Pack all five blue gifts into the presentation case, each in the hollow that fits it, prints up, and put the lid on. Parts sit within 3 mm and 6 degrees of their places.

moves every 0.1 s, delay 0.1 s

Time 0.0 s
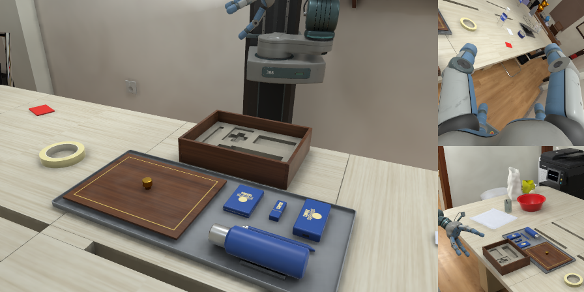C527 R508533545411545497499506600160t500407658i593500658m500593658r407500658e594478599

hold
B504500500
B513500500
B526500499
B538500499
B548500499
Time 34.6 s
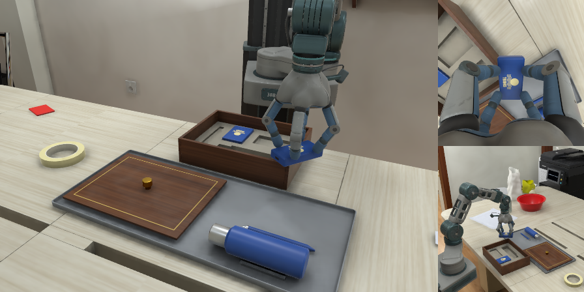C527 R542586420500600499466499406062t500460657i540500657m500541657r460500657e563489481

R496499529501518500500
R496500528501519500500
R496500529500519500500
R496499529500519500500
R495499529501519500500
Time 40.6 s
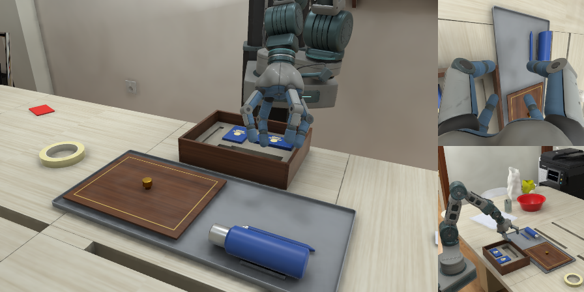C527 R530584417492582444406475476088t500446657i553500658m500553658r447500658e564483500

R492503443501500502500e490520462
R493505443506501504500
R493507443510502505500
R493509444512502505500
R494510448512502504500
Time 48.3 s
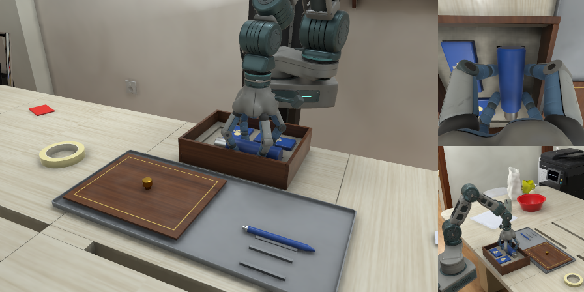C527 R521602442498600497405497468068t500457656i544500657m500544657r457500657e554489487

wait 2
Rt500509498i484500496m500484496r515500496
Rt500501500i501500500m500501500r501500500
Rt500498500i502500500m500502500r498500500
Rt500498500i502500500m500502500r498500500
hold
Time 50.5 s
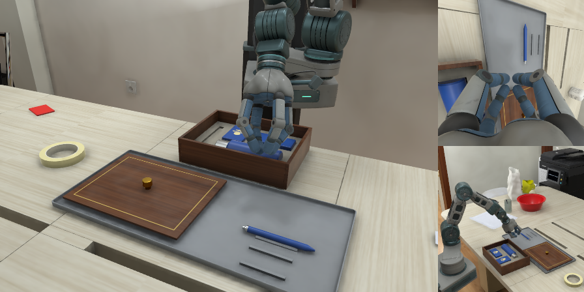C527 R524586411490582444407473477014t500484658i517500657m500517657r483500658e560485495

R506506449507499498500t500503499i496500498m500496498r504500498
R503509457514500498500t500505498i491500496m500492496r508500496
R502510464517500498500t500500501i500500501m500500501r500500501
R502510470518500497500t500499501i501500501m500501501r500500501
R502510474518500497500t500497502i505500503m500505503r496500502
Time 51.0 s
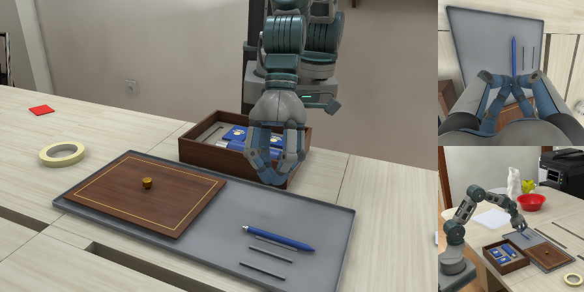C527 R526590388494592461406482472005t500488656i512500655m500512655r488500656e554494475

R502510476518500497500i503500502m500502502
R502510477518500498500
R501511478516500498500
R502512481513499498500
R502513486510499498500
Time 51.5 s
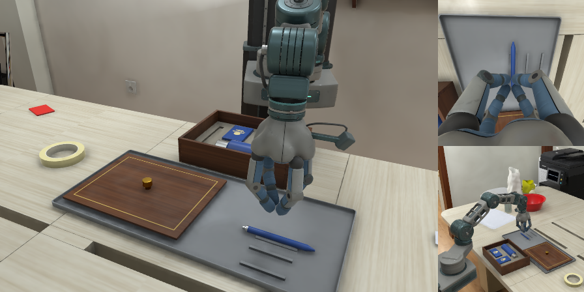C527 R527596377499600492405496468010t500485658i515500657m500515658r485500657e546511452

R501513491506500499500
R500512495
R501510498500500500500
R500507500
R500504500
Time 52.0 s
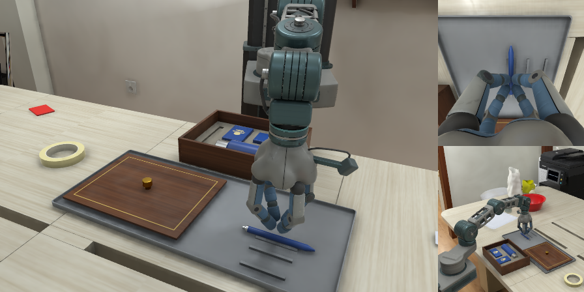C527 R527602374500600500405500468010t500485658i515500657m500515658r485500657e541525444

hold
hold
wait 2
R500507500t500496500i503500500m500504500r496500500
R501514500
R501517500i503500500
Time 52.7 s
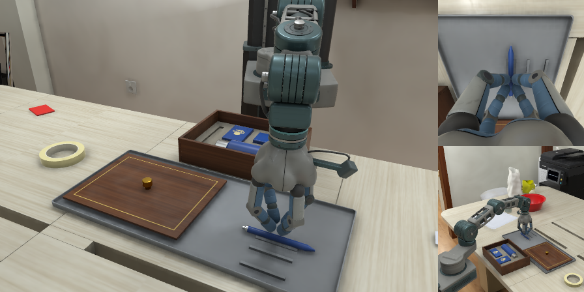C527 R527605374500600500405500468014t500484658i516500657m500516658r484500657e542526444

R500514499
R499508499
R499503500
hold
Rt500505500i495500500m500495500r504500500
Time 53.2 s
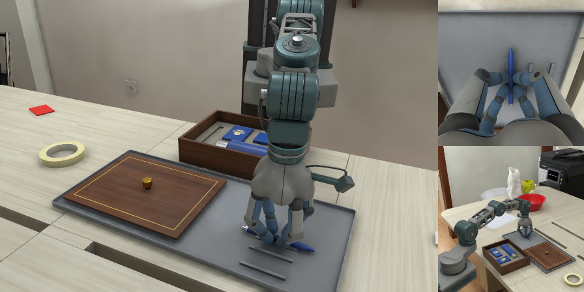C527 R527609374500600500405500468018t500482658i518500657m500518657r481500657e541528443

hold
Rt500501500i499500500m500498500r505500500
R500501500501500500500t500503498i496500497m500496497r503500498
Rt500506496i491500495m500491495r507500496
Rt500506497r506500496
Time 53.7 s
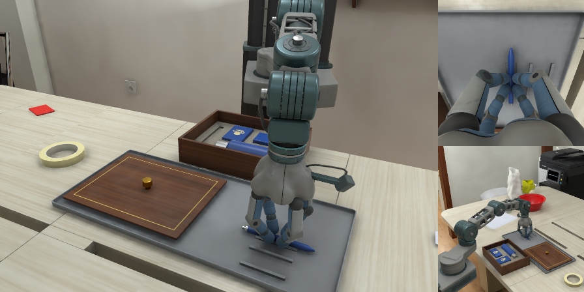C527 R527609374500600500405500468014t500484658i517500658m500517658r484500658e541528443

Rt500504498i493500497m500493497
R500500500
Rt500504498i493500497m500493497r506500497
Rt500505498i492500496
R500499500i491500496m500491496r508500497
Rt500506497i490500495m500490495r509500495
Rt500507496i488500494m500488494r511500494
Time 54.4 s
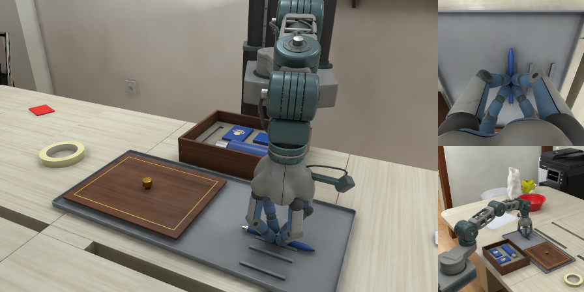C527 R527609374500600500405500468009t500486657i514500656m500514657r486500656e541529443

hold
Rt500509495i486500492m500486492r513500493
hold
Rt500510495i484500491m500484491r515500492
R500499500t500511494i483500490m500483490r516500491
hold
R500498500
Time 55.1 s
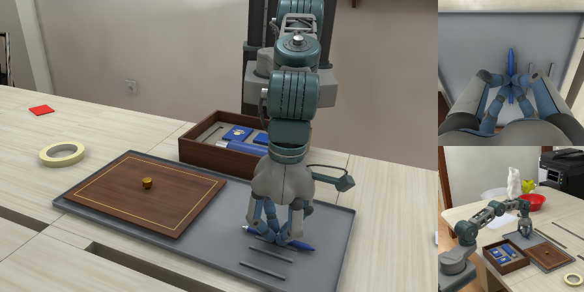C527 R527609374500600500405500468009t500486656i514500656m500514657r486500656e541528443

R500498500
R500497500
R500490501
R499481503
R498471506500499500500e503483507
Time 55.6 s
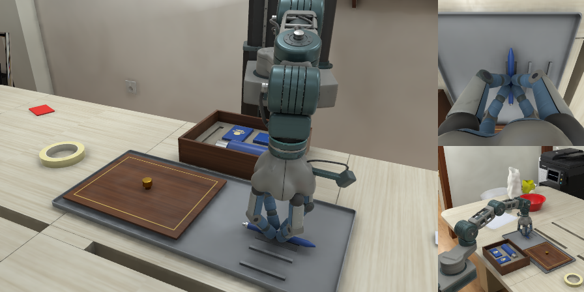C527 R527606374500600500405500468009t500486656i514500656m500514657r486500656e541527443

R497466509500497500500e504479510
R494466516501494501500
R491470524501491501500
R489479531501487502500
R488488536502483503500
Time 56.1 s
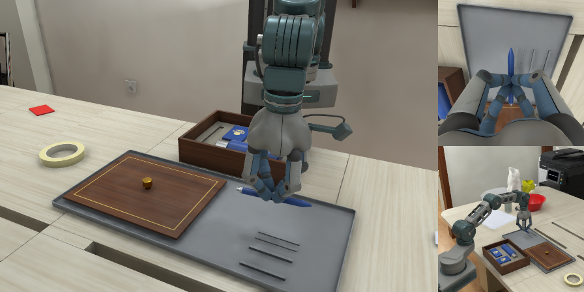C527 R524589385498600500410499456009t500486656i514500656m500514657r486500656e544510452

R488495537503482503500
R487499536503482502500
R487500536503482502500
R488500537503482503500
R488500537503482503500
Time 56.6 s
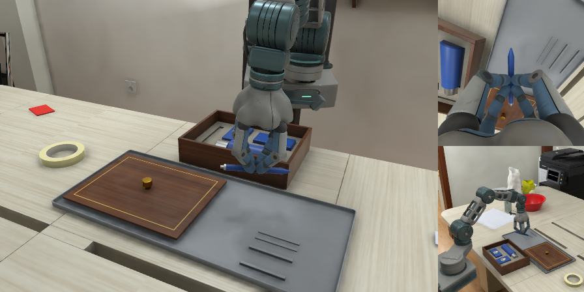C527 R518588402494600503428498431009t500486656i514500656m500514657r486500656e546499462

R487500536504482502500
R487500536504482502500
R488500536504482502500
R488499536504482502500
R487499536504482502500
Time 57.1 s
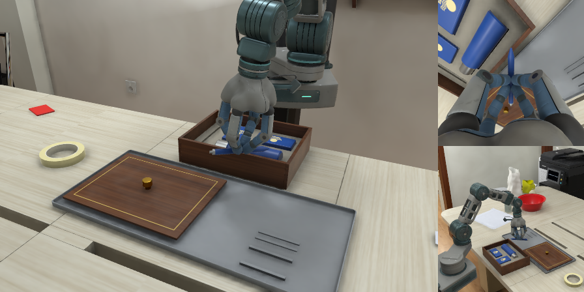C527 R511588423488599505458500409009t500486656i514500656m500514657r486500656e548489475

R487500536504482502500
R488500536505482501500
R488500536505482501500e504493517
R487500536505482502500
R488499537505482502500
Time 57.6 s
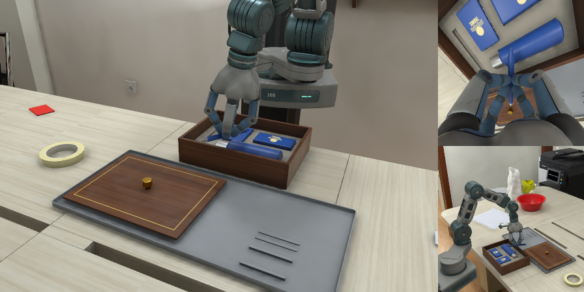C527 R505588441484598508486506401009t500486656i514500656m500514657r486500656e549485484

R487500536505483501500
R486501536505483501500
R488502535505483501500
R489507533505484501500
R490513529505486501500
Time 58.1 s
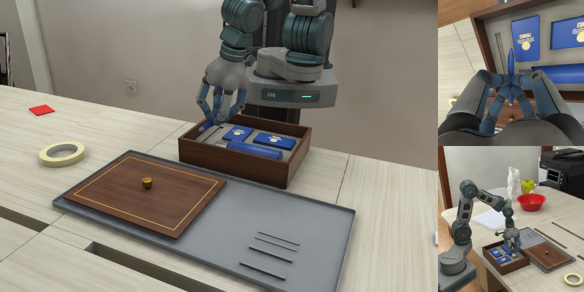C527 R498588460479597510518514403009t500486656i514500656m500514657r486500656e551481493

R493518520504490500500
R496519511502495500500
R498517504501498500500
R500513501
R500509500
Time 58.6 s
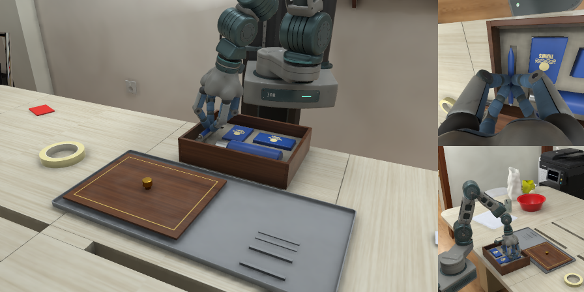C527 R495597468477597512530518406009t500486656i514500656m500514657r486500656e547481492

R500505500
R500502500
hold
hold
R500502501500500501500
R500504501499499501500
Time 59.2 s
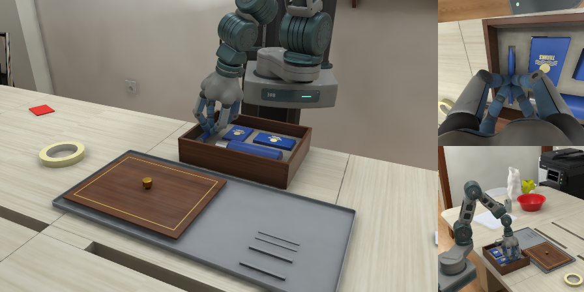C527 R496599467477597512530518406009t500486656i514500656m500514657r486500656e545482491

R499504501
R499504501
R499504501
R500504500
Rt500507496i488500493m500488493r511500493
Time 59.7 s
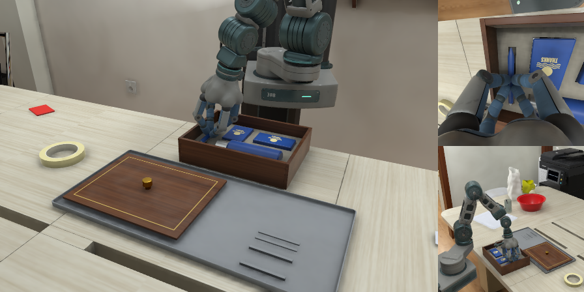C527 R495602468476597511531518406009t500486656i514500656m500514657r486500656e544482490

Rt500499499i498500498m500498498r501500498
Rt500494501i506500501m500506501r495500501
Rt500493502i507500502m500507502r493500502
Ri507500502m500507502
Rt500498501i506500502m500506502r497500501
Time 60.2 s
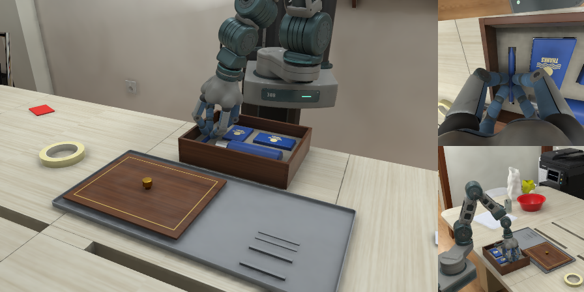C527 R495602468476597511531518406018t500480657i517500656m500517657r481500657e544483490

R500500500m500506501
Ri505500501
Ri505500501m500505501
hold
Ri504500502m500503502
Ri503500502
R500499500t500494500i510500502m500509502r494500500
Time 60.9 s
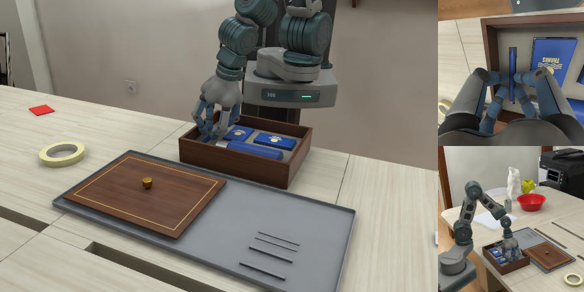C527 R495602468476597511531518406023t500479658i521500657m500521657r480500657e544482490

R502492499t500491500i514500501m500514501r491500500
R503483497498500501500i514500500m500514500
R502475491494499501500i504500499m500505499
R499471486489498501500i498500499m500498499
R494477482485498501500i496500500m500496500
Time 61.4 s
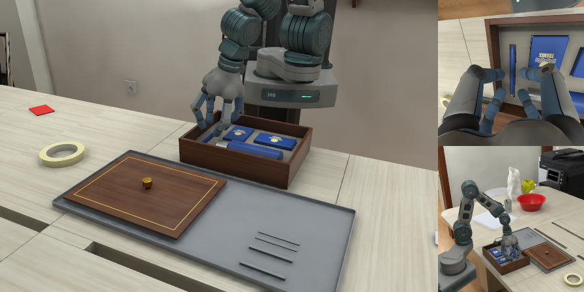C527 R496594465475597505531513406045t500470658i534500658m500534658r471500657e551480498

R490485481483498502500m500496500
R487492481482498502500i498500500e504500508
R486495480481498502500e501501503
R485496479481498503500e495502501
R483496476482498503500e489502499
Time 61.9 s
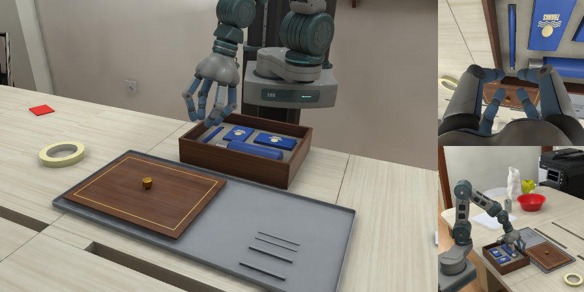C527 R491587455472593477534487407040t500470658i530500658m500530658r471500657e553479502

R478497470483498503500e480505494
R475498463485498503500
R471501458492499501500
R470503456500499498500
R474504460508500494500
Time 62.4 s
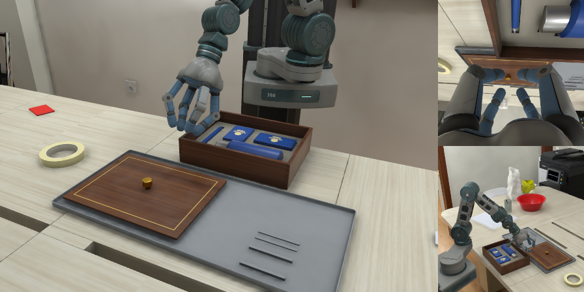C527 R479586438469583453538466414040t500470658i530500658m500529658r471500657e542482497

R478505466513500492500
R482506473515500491500
R485507477516500491500
R487506479516500491500
R487507479515500491500
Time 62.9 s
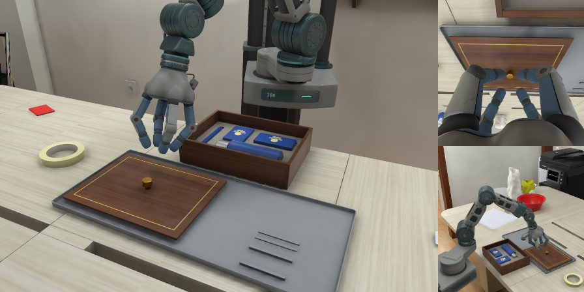C527 R468589422482595473534480408040t500470658i530500658m500529658r471500657e525491481

R487508481514500491500
R489509484512500492500
R492510487510500494500
R494511491507500496500
R497512495503500498500
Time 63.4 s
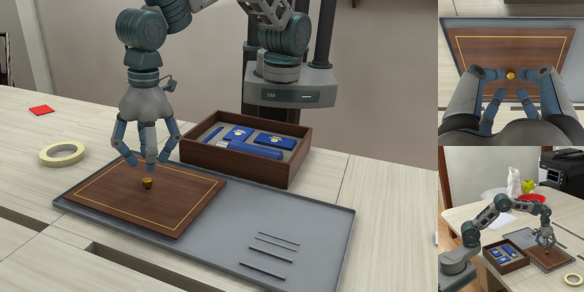C527 R462593413498600497532498405040t500470658i530500658m500529658r471500657e509505466

R498511499
R500508500500500500500
R500506500
hold
hold
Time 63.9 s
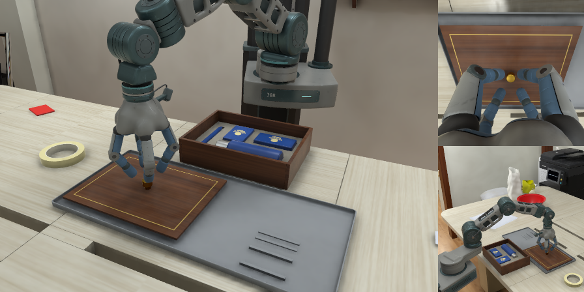C527 R461599412500600500532501405040t500470658i530500658m500529658r471500657e506510463

hold
R499505500
R499510500t500502500i499500500m500499500r501500500
R499512500t500506498i491500497m500491497r508500497
R500511500t500503500i496500500m500497500r503500500
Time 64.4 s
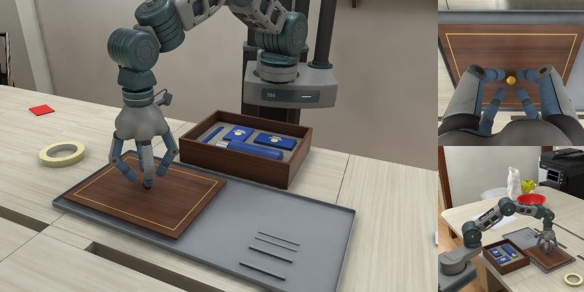C527 R461602412500600500532500405039t500471658i529500658m500529658r471500657e506511463

R500511500499500500500t500507497i490500496m500490496r510500496
R500510500t500499500i502500501m500502501r498500501
R500506501i502500501m500502501r498500501
R500502500
Rt500499501
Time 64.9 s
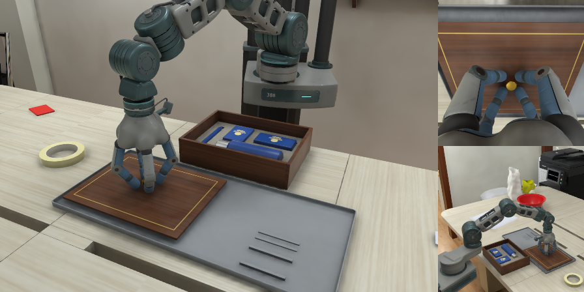C527 R461606412500600500532500405032t500474657i525500657m500525657r475500657e505513462

Rt500503501i496500501m500496501r503500501
Rm500496500
Rt500505500i495500500m500495500r504500500
Rt500506500i494500500m500495500r505500500
Rt500505500i494500500m500495500r505500500
Rt500505500i495500500m500495500r505500500
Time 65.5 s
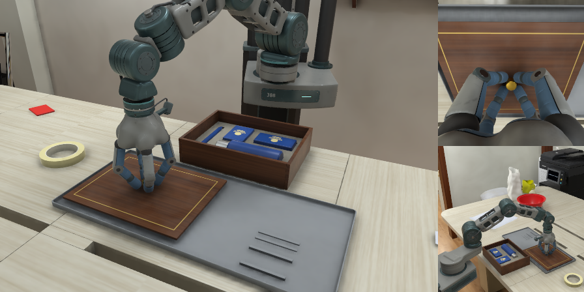C527 R461606412500600500532500405021t500480658i520500658m500520658r479500658e505513462

Rt500501500i500500499m500500499r505500500
Rt500505498i492500496m500492497r507500497
Rt500513493i479500488m500480489r519500489
Rt500516491i474500485m500475486r523500486
Ri475500486
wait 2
R501490501
R502479502
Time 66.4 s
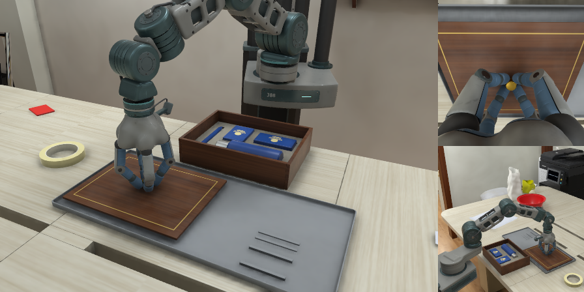C527 R461606412500600500532500405015t500483657i517500657m500517657r483500657e505513462

R505468504t500515492i475500485m500475485r523500486
R509462507t500517490i472500483m500473483r526500483
R516463512t500519489i469500480m500470480r529500481
R524468519t500520488i468500479m500469479r530500480
R533478526
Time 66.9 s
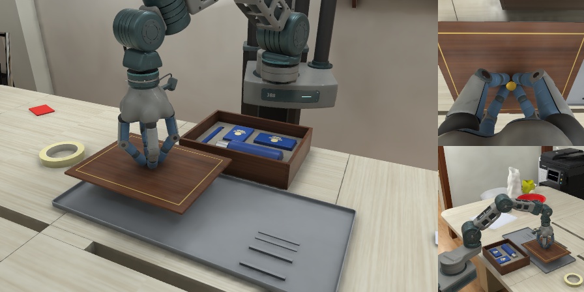C527 R465591415500600499532499405015t500483657i517500657m500517657r483500657e510503467

R540487531
R544493534
R544494535
R544495535
R544496535
